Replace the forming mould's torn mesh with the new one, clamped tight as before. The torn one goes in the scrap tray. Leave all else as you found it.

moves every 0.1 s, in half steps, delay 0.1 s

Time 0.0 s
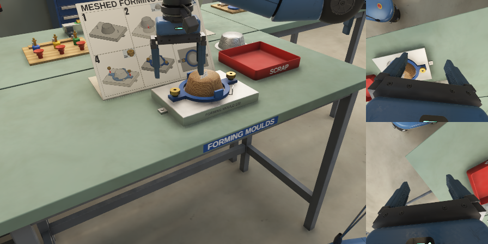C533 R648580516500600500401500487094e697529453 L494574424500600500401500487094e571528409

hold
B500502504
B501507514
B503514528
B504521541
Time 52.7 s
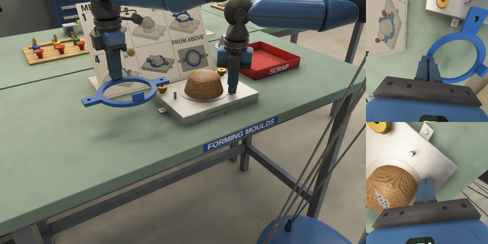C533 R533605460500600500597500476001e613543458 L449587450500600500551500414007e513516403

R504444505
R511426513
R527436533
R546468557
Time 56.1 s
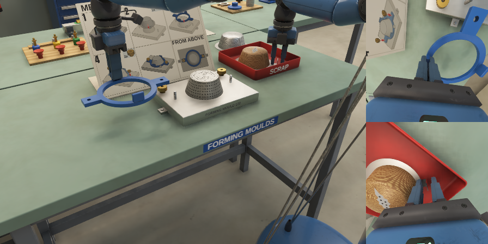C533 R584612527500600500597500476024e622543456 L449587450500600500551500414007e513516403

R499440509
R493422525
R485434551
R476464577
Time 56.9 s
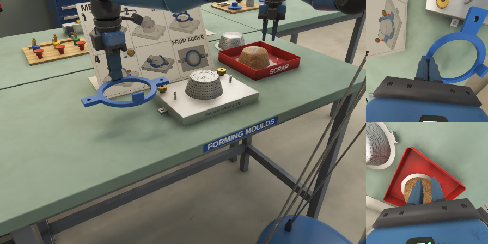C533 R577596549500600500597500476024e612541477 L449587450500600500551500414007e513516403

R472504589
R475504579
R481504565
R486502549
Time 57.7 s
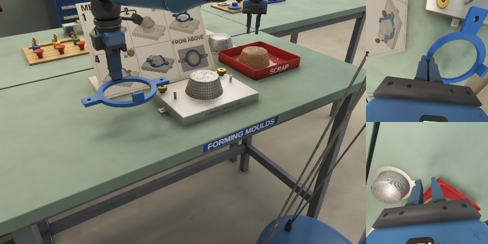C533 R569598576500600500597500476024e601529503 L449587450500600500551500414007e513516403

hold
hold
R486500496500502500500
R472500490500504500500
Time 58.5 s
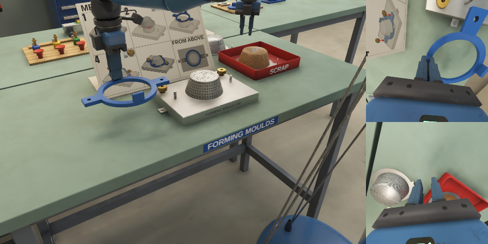C533 R559600573500600500596500474024e596527504 L449587450500600500551500414007e513516403

R488556495
R498542501
R502530499
R502518499
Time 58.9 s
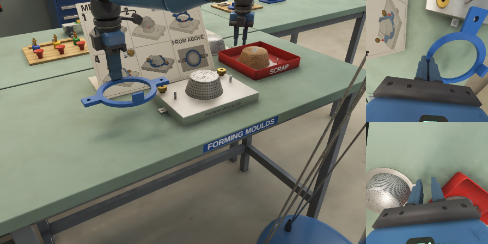C533 R556610572500600499596500473024e593524507 L449587450500600500551500414007e513516403

R502508499
hold
hold
hold
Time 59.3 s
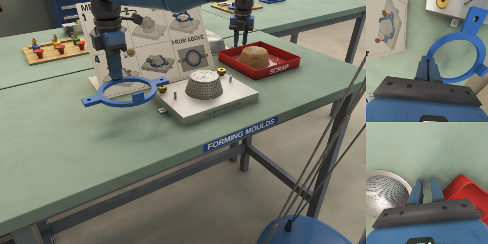C533 R556613572500600500596500473024e593523508 L449587450500600500551500414007e513516403

R500484500
R500468500
R497460497
R490460495
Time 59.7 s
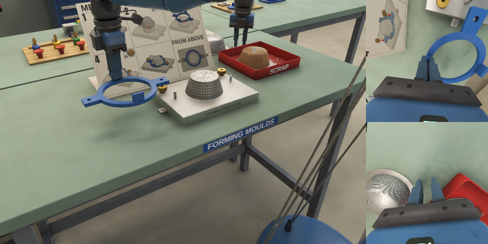C533 R556608572500600500596500473024e594525505 L449587450500600500551500414007e513516404

R477474493
R465492490
R465510490
R474526491
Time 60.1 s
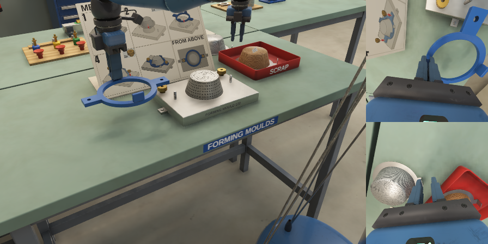C533 R551604570499600500596500473024e592525505 L449587450500600500551500414007e513516403

R486530496
R497530499
R502524499
R502518499
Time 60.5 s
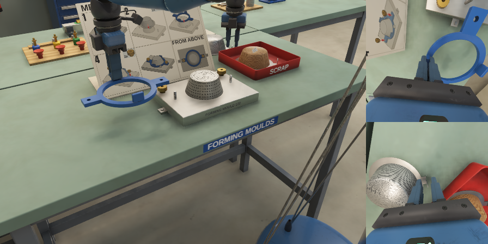C533 R547611569500600500596500473024e588521508 L449587450500600500551500414007e513516403

hold
hold
hold
R501500497500500500476
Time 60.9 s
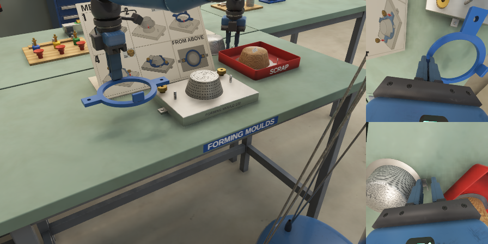C533 R547613569500600500596500473024e588520509 L449587450500600500551500414007e513516403

hold
hold
hold
hold
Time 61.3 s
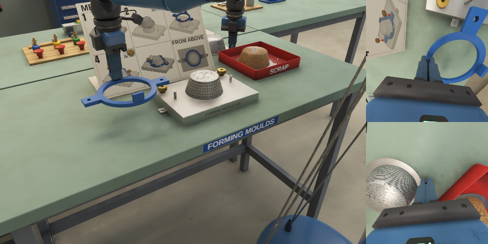C533 R547613569500600500596500473001e588520509 L449587450500600500551500414007e513516403

hold
R501494502
R501468502
R501440497
R508418485
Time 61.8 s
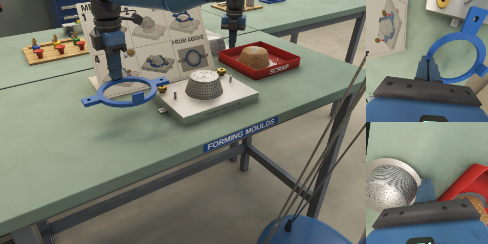C533 R547608570500600500596500473001e590524505 L449587450500600500551500414007e513516404

R514408472
R527426445
R540454416499500498500
R551478397
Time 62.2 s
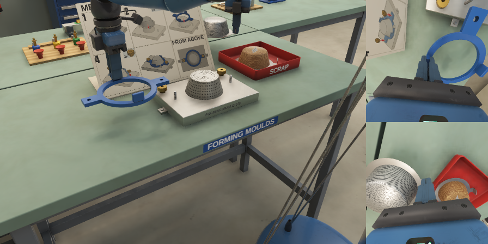C533 R552591560500600500596501473001e599534491 L449587450500600500551500414007e513516403

R551494391
R552500389
R552500389498498501500
R544500387
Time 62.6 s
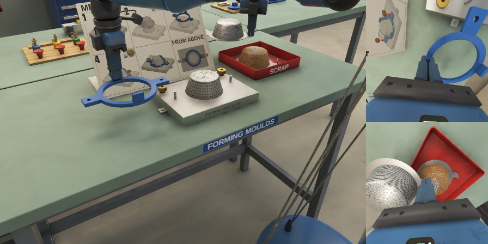C533 R563589537500600501596500473001e612542470 L449587450500600500551500414007e513516403

R532502383
R513502382
R493502380499498498500
R470502386
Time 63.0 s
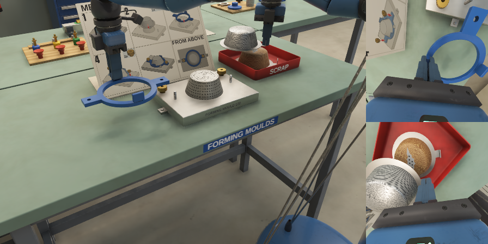C533 R568589511500600501597500474001e626543454 L449587450500600500551500414007e513516404

R451502392
R436502399
R428502406
R422502407
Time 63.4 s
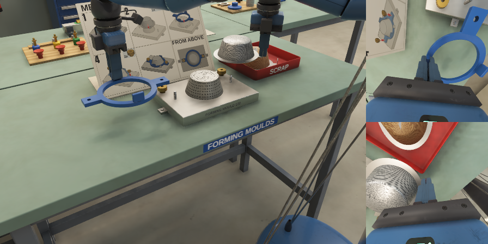C533 R559590490501600501597499475001e629543454 L449587450500600500551500414007e513516403

R420502408497498503500
R424500413
R431500421
R444500436498500501500
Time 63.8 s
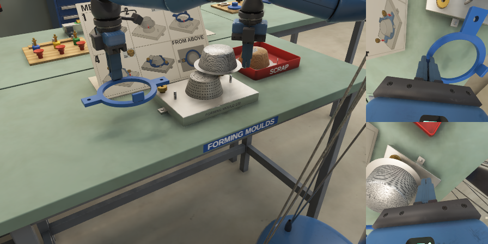C533 R540590469500600501597500476001e617543459 L449587450500600500551500414007e513516404

R460500454
R477500474
R493500490
hold
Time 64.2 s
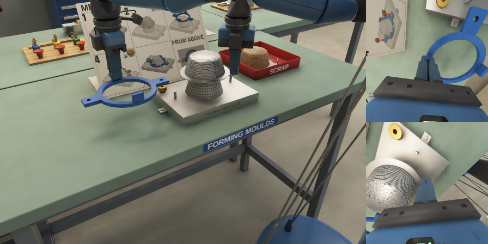C533 R533590460501600500597499476001e612543459 L449587450500600500551500414007e513516403

R502498499
hold
hold
R499524498
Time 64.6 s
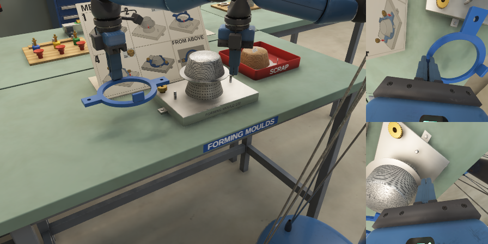C533 R533590460500600500597500476001e612543459 L449587450500600500551500414007e513516403

R499550498
R502556499
R502550499
R502538499
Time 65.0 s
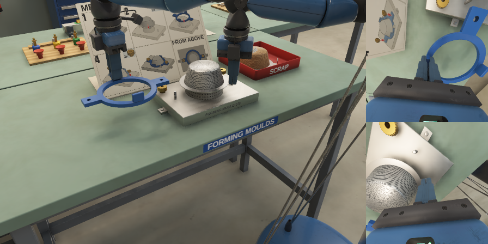C533 R532599460500600500597499476001e612543458 L449587450500600500551500414007e513516403

R501526497
R499512498
R500502500
hold
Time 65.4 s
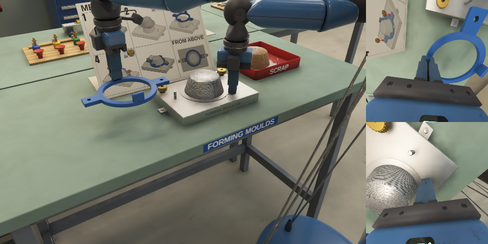C533 R532605459500600500597500476001e612543458 L449587450500600500551500414007e513516403

hold
R500500500500500500523
hold
hold
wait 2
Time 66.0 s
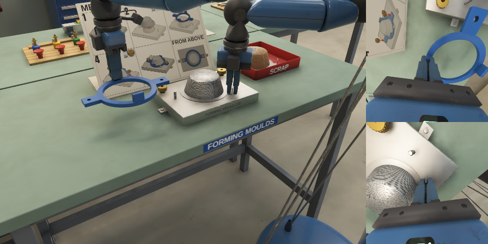C533 R532606460500600500597500476022e612543458 L449587450500600500551500414007e513516403

hold
R502486499 L509496503
R502466499 L523496514
R504446505500496500500 L541498523
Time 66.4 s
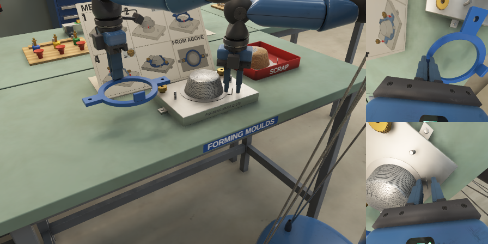C533 R532603459500600500597500476024e613543458 L451587450500600500551500414007e514516403

R507430517500490500500 L557498532
R517438539500476500500 L570498541
R528468567500458500500 L578496546
R535494583502446499500 L583498549
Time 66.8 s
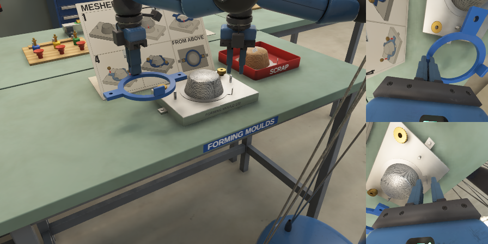C533 R536590468500600499600500495024e615543459 L466587460500600500551500414007e524522405

R537504589502444499500 L585500550
R535504590500444500500 L585498550
R534504586500444500500 L583498549
R532506580502446499500 L585498548
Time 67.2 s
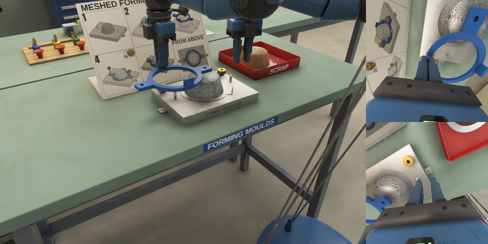C533 R544591488500600499593501537024e618543460 L485587471500600500551500414007e534526408

R529506571502454499500 L585498548
R522504556502464499500 L572508542
R517502541502474499500 L551528528
R510502524502484499500 L528534516
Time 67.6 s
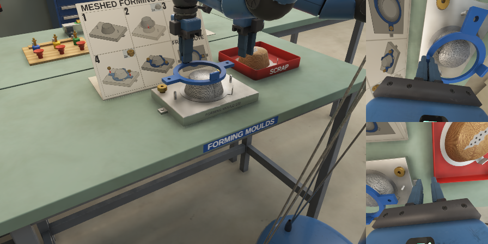C533 R548592500500600499579501561024e617543460 L500589480500600500551500414007e539526410

R503500510 L511528507
L503516501
hold
hold
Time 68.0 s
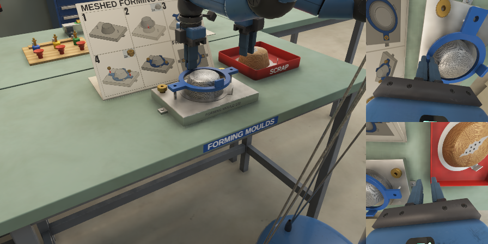C533 R549592502500600500576500564024e617543461 L502594481500600500551500414007e541526412

hold
hold
hold
L499502498
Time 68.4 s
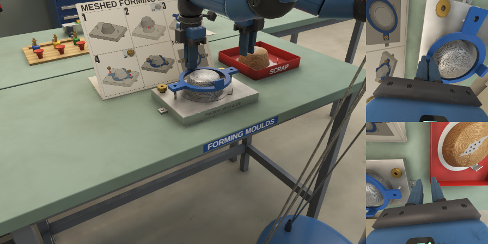C533 R549592502500600500577500564024e617543461 L502594481500600500551500414007e541526412

L499506498
L499510498
L499512498
L502518499
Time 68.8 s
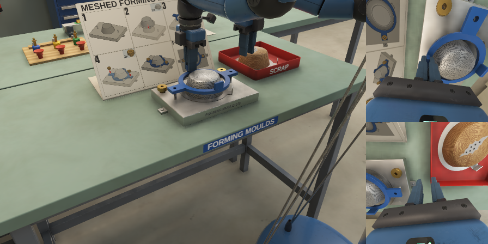C533 R549592502500600500577500564024e617543461 L502596481500600500551500414007e540526412

L502522499
L502522499
L500518500
L500508500
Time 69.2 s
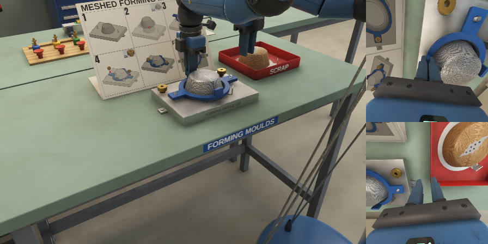C533 R549592502500600500577500564024e617543461 L502602481500600500551500414007e540525413

hold
hold
R500500500500498500522 L501500497500500500510
L501500497500500500508
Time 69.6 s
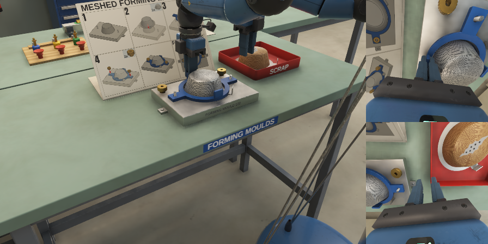C533 R549592502500600500576500565024e617543461 L502602481500600500551500414007e540525413

hold
L500498500
hold
hold
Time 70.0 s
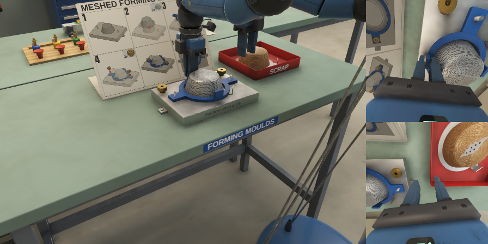C533 R549592502500600500576500565046e617543461 L502602481500600500551500414015e540525413

hold
hold
R497500499 L500492500
R490500495500498500500 L500478500
R482502491500494500500 L497460497500492500500
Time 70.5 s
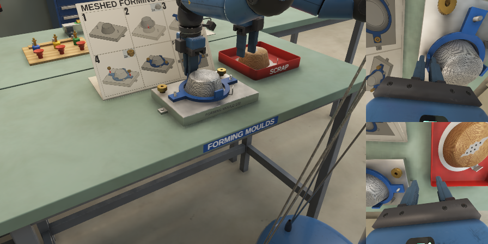C533 R549592502500600500576500565046e617543461 L502601481500600500551500414015e540525413

R477502488500492500500 L491446490500478500500
R473504488500490500500 L478452484500460500500
R466504486500488500500 L467474475500438500500
R461504483500488500500 L459494469500422500500
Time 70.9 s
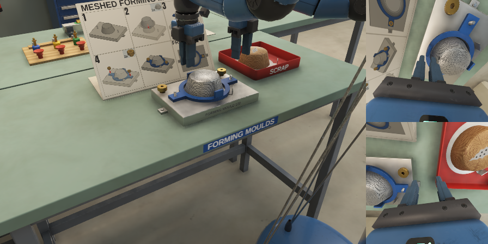C533 R542593499500600500570500571046e613543463 L497591477500600500575500434015e539527409

R458506482500486500500 L458502467500418500500
R459506484501486502500 L457502470500420500500
R463504484501488502500 L459502469500420500500
R470504486500490500500 L459502469500420500500
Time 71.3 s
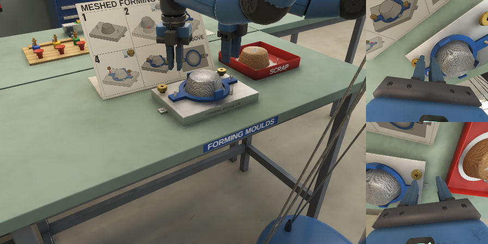C533 R534594496500600500564500577046e608542464 L489591471500600500599500483015e537527407

R475504487498492501500 L461502470500424500500
R478502490498492501500 L467502475500436500500
R485500492500494500500 L477502480498452501500
R491500497 L486500488498470501500
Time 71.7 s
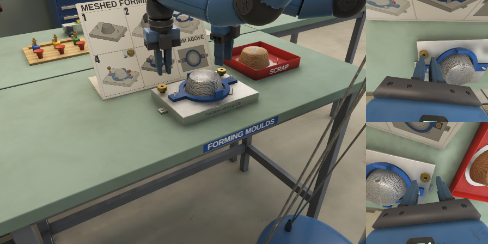C533 R528595493500600500558500581046e603541465 L481592465500600500593500536015e533527405

L494500496500488500500
hold
R502500499
hold
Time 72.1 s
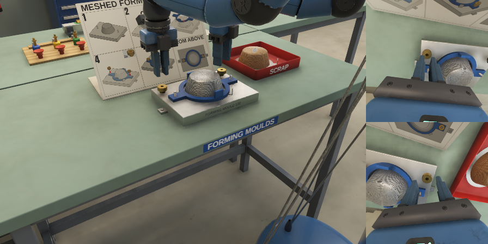C533 R528595493500600500558500581046e603541465 L480592464500600500590500544015e532527404

R499502498 L500502500500500500531
R500508500 L500508500
R500514500 L500512500
R500518500 L500514500
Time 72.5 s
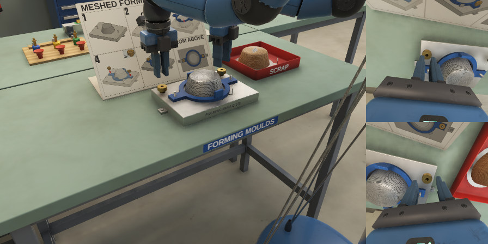C533 R528597493500600500558500581046e603541465 L480594464500600500590500544018e532527404

R500520500 L500514500
R502522499 L500512500
R502522499 L500512500
R500520500 L500512500
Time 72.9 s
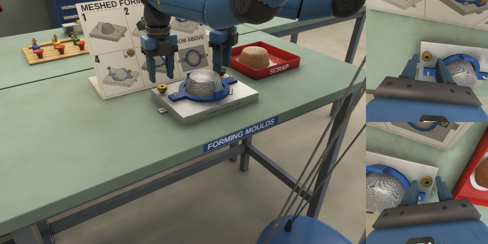C533 R528602493500600500558500581046e603541465 L479596464500600500590500544046e532526405

R500514500 L502516499
R500510500 L500522500
R500508500 L500530500
R500508500 L500534500
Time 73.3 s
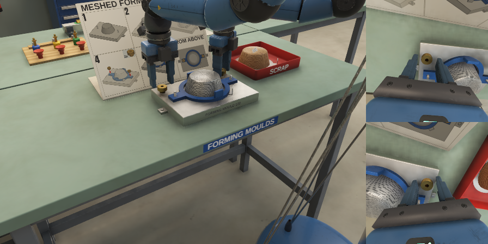C533 R528605493500600500558500581046e603541465 L480602464500600500590500544046e531526406

L500526500
L500512500
hold
hold
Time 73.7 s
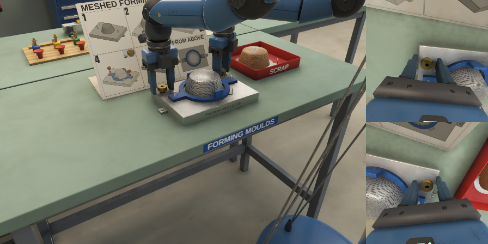C533 R528606493500600500558500581046e603541465 L480606464500600500590500544046e530525407

hold
R500500500500500500460 L502500499500500500460
R500500500500500500460 L500500500500500500460
R500500500500500500460 L500498500500500500460
hold
R500500500500500500460 L501500497500500500460
L501500497500500500469
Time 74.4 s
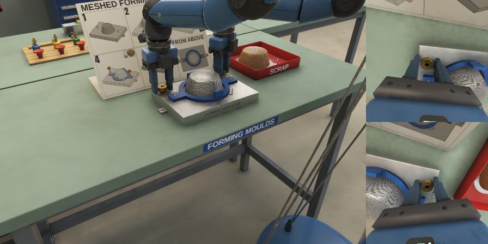C533 R528606493500600500558500581029e602541465 L480606464500600500590500544029e530525406

L500500500
hold
R500492500 L500492500
R500478500 L500480500
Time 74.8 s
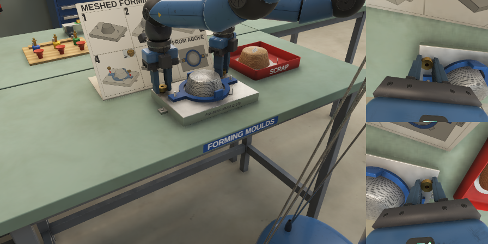C533 R528606493500600500558500581029e603541465 L480605464500600500590500544029e530525406

R502466493500498500500 L503468497
R506458486500496500500 L511458488
R512464473500492500500 L520464477
R518480458500490500500 L529480466
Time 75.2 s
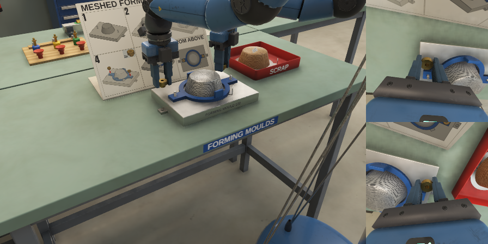C533 R528599492500600500557500582029e604541464 L480599463500600500590500544029e533527404

R521494453500488500500 L533494460
R517498455500488500500 L532498462
R513502462500490500500 L526502469
R510508474500494500500 L517508480
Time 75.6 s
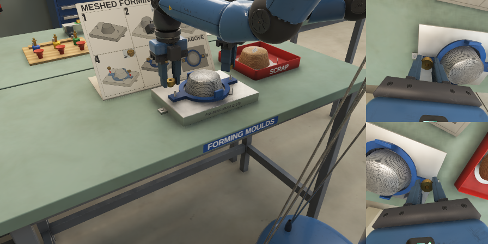C533 R532597482500600501549500587029e609542461 L487596455500600500590500544029e540534395

R506508486497496499500 L509508489
L505504496
R500500500500500500500
hold
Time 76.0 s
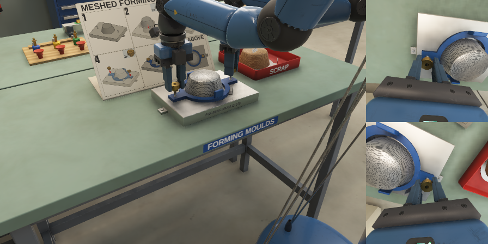C533 R533598478500600500546500589029e611542460 L490598452500600500590500544029e543536392

hold
R500502500 L500500500
R500506500 L498502501
R500510500 L499508503
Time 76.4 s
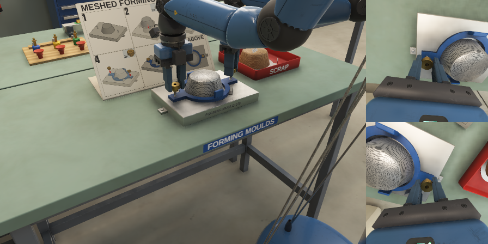C533 R533599478500600500547500589029e611542461 L490598452500600500590500544029e542536392

R500514500 L501512502
R500514500 L500512500
R500510500500504500500 L501512497501504502500
R500506500500522500500 L502506499501522502500
